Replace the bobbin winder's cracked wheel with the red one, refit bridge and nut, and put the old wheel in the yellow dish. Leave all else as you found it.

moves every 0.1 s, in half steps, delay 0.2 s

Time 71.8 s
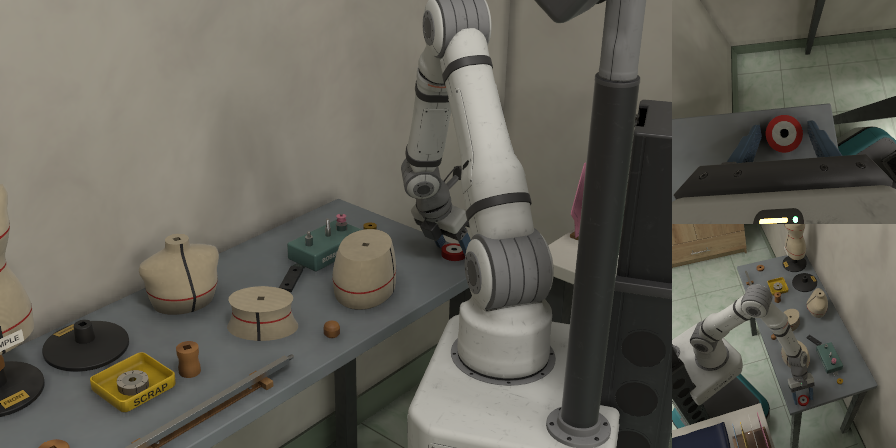C527 R559744697535588534570500428066e547609638

R500500500500500500460
R500500500500500500460
R500500500500500500460
R500498500500500500460
R500500500500500500460
R500500500500500500490
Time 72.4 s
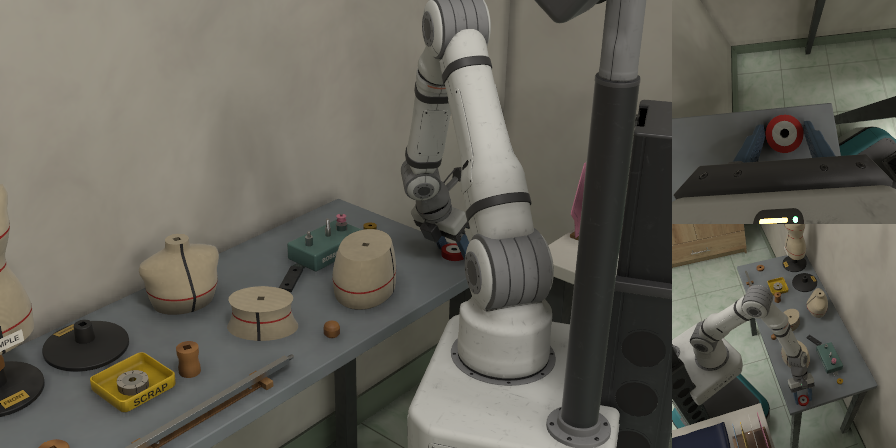C527 R559744697535588534570500428050e547609638

R500498500500500500490
R500488500500500500490
R499472498
R488444499500496500500
R472422502500492500500
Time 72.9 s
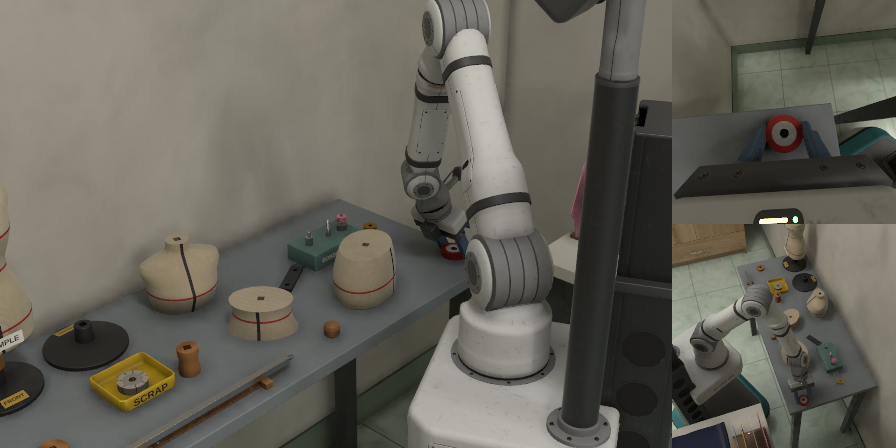C527 R559743697535588534570500428050e548608636

R447418505500490500500
R425428509500490500500
R408442510500490500500
R400456509498490501500
R396468509498490501500
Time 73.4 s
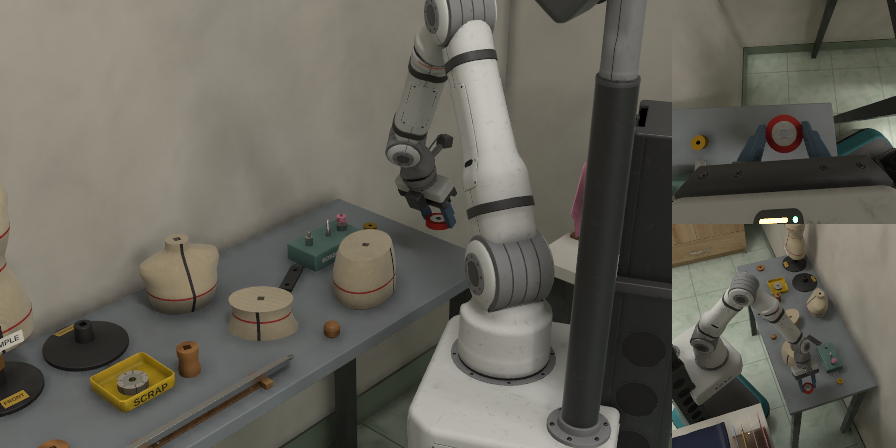C527 R546723698532587537575500434050e545599622

R392476511500490500500
R390484510500490500500
R390492510501490502500
R392500511501490502500
R397506511500490500500
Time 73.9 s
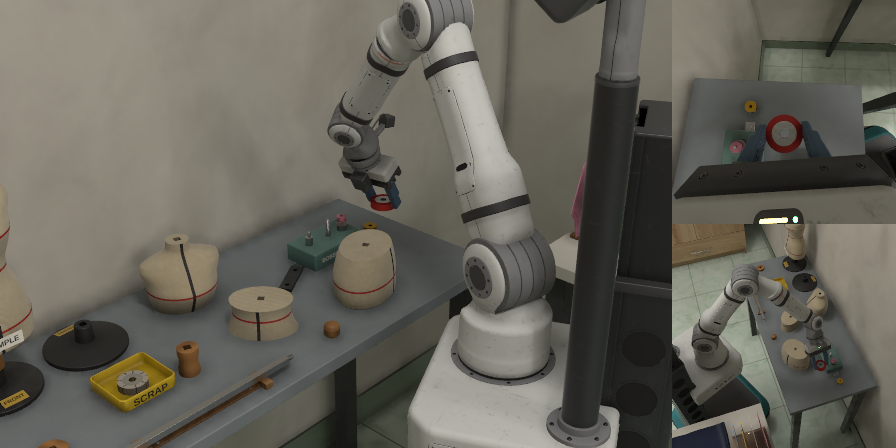C527 R513716701528587539581500442050e533602621

R416516509500488500500
R439526507501488502500
R470530503501492502500
R491528500
R500518500
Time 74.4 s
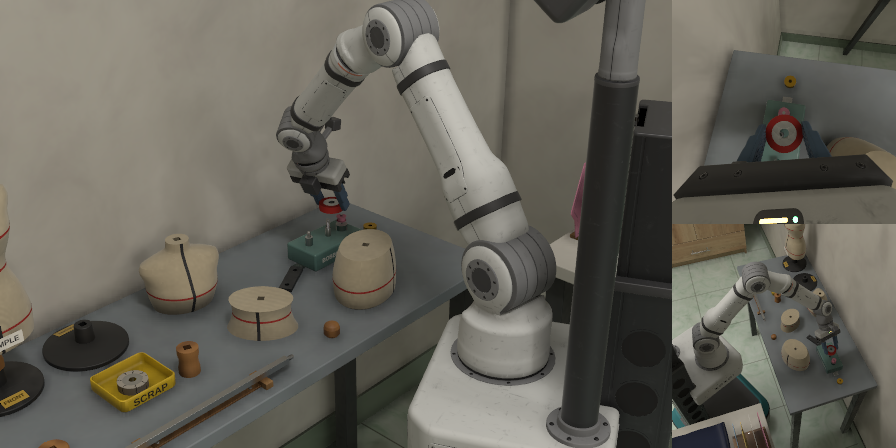C527 R494720704524587542586500450050e522608625

hold
hold
hold
R502500499
R502504499
R502506499
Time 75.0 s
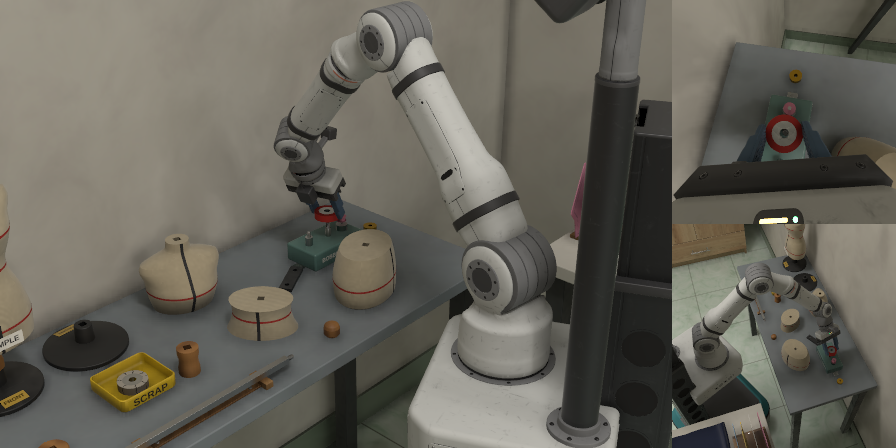C527 R494723704524587542587500450050e522609626

R500508500
R500508500
R500510500
R500510500
R500510500
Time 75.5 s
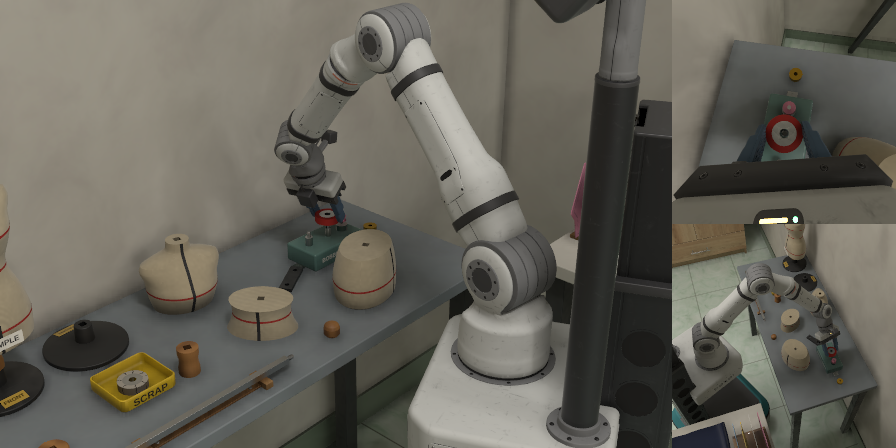C527 R494726704524587542587500450050e521610627

R500508500
R499508498
R499510498
R500510500
R502510499
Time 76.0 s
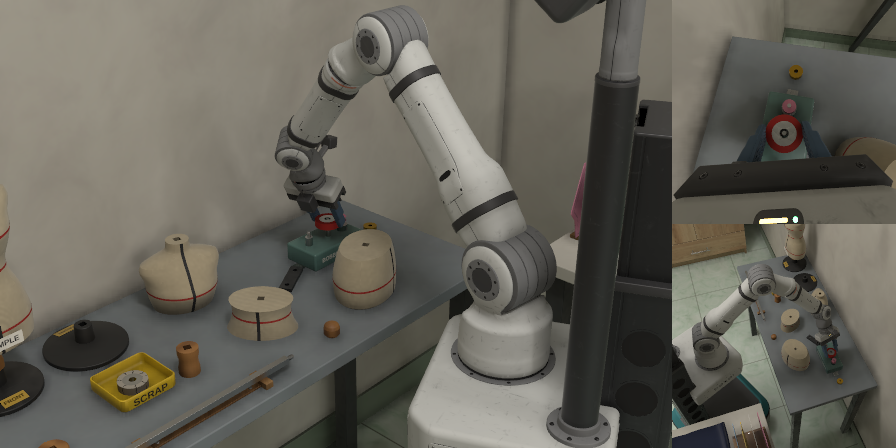C527 R494729703524587542587500450050e520612628

R502508499
R500508500
R500510500
R500510500
R500510500
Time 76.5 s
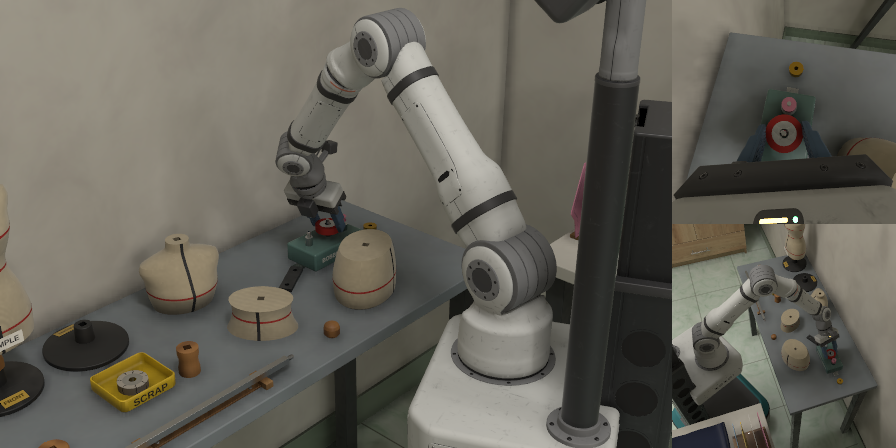C527 R494731703524587542587500450050e519613629

R500510500
R500510500
R500506500
hold
hold
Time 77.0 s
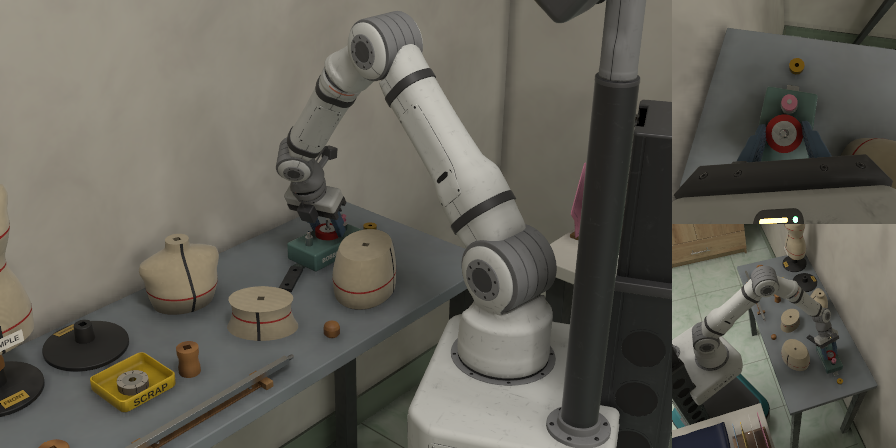C527 R494734704524587542587500450050e518614630

R500500500500500500513
hold
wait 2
R502496499
R502480499
R500460500
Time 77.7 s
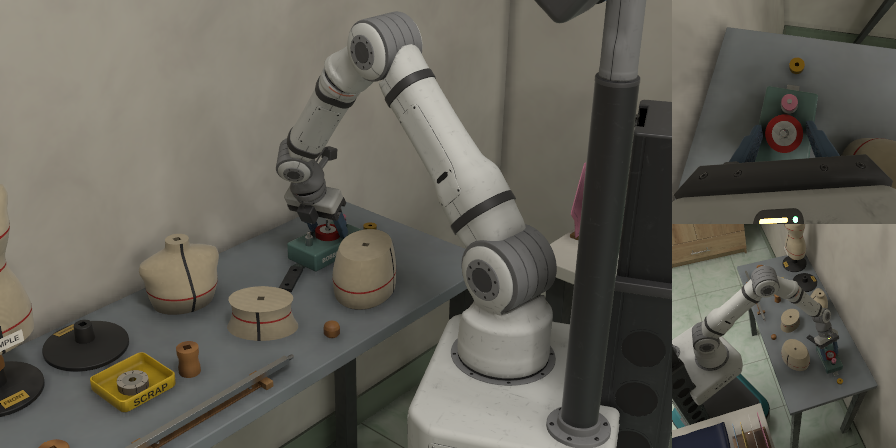C527 R494734704524587542587500450063e518614630

R500448500
R499446498500498500500
R492456488500492500500
R481468474500486500500
R465482450502484499500
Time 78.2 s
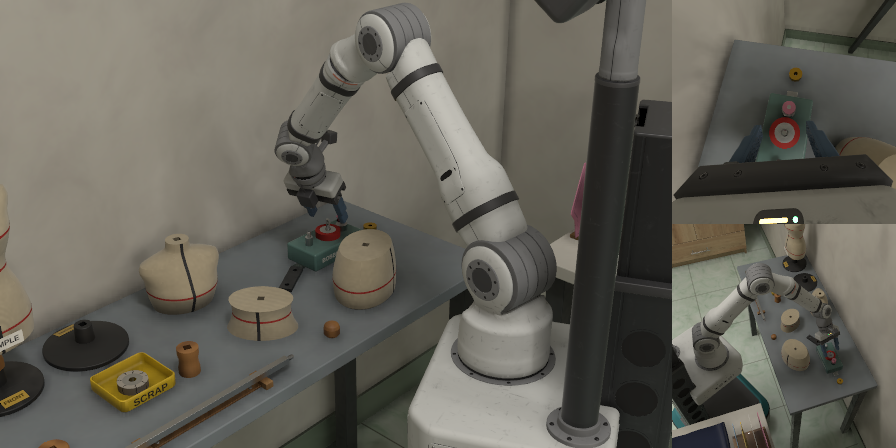C527 R493722703523587543588500452063e522608624

R454494431502486499500
R446502419500486500500
R444510418500486500500
R452524432502486499500
R465540450500486500500
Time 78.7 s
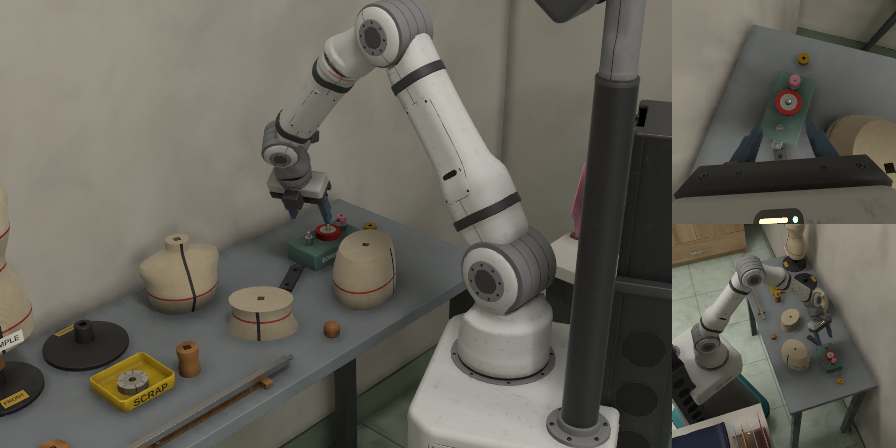C527 R482720687517587546593500464063e519604613

R482548471500488500500
R493544490500492500500
R499528498
R500508500498498501500
hold
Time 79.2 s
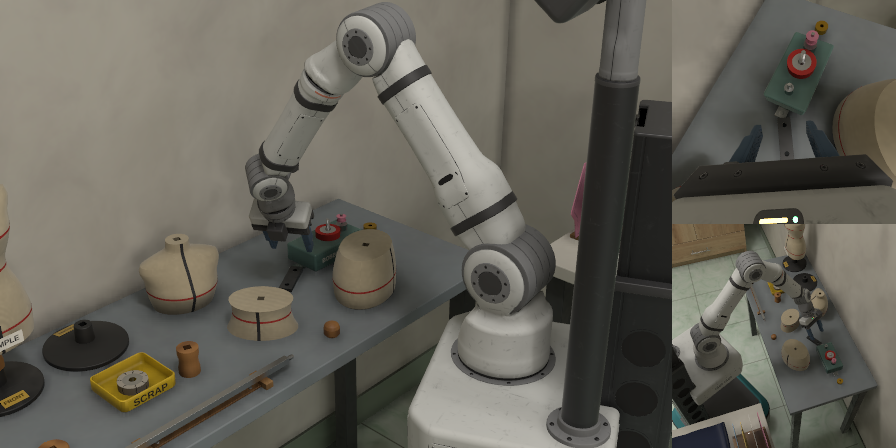C527 R475731677513587548597500474063e513608613

hold
R500528500500500500480
R499552498
R497554499
R499538498
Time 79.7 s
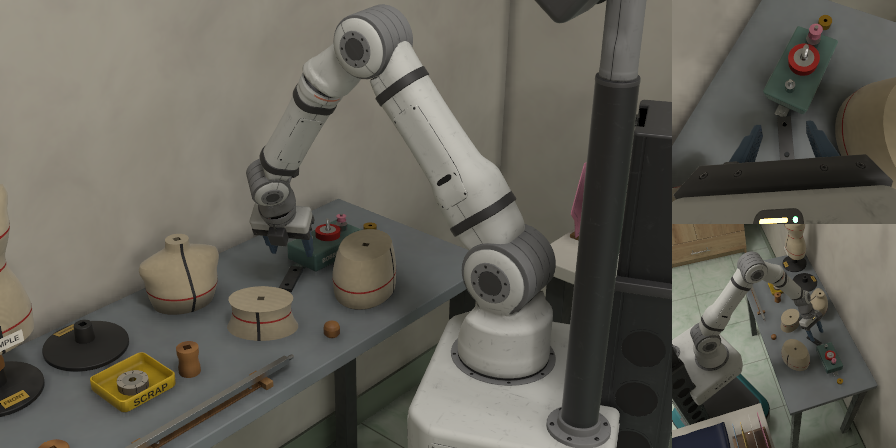C527 R476735677513587548597500474061e510610615

R502526499
R500520500
R500512500
hold
hold
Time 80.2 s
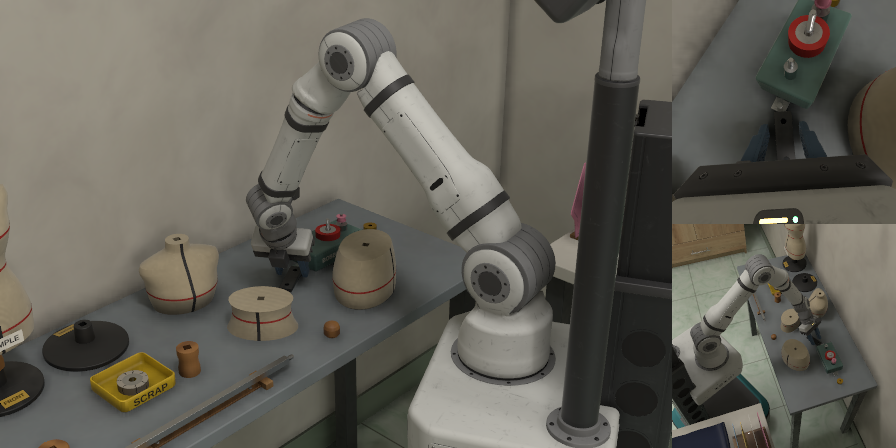C527 R475744677513587548597500474043e506615618

hold
R500498500502500499460
R500498500502500499460
R500500500500500500460
hold
hold
